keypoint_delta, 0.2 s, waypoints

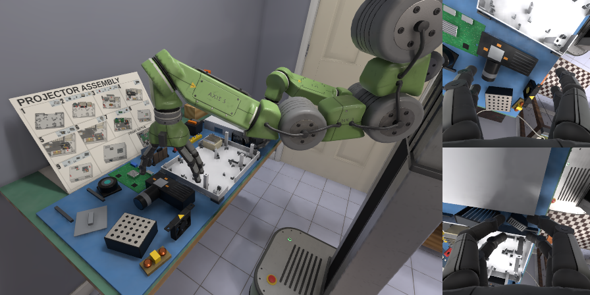R 165 454 778, -23 97 -9, 88 17 -44, 35, tips 18 -25 146, 18 25 146, -18 25 147, -18 -25 146. L -108 375 469, 0 100 0, 99 0 -14, 126, tips 18 74 147, 18 -74 147, -18 -74 147, -18 74 147. Base. Camera 506, 3 53 85, 100 -6 0

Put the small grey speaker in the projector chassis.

R501515500495498503502500499t500500500i500500500m500501500r500500500 L500500500500500501500500499 B500500500
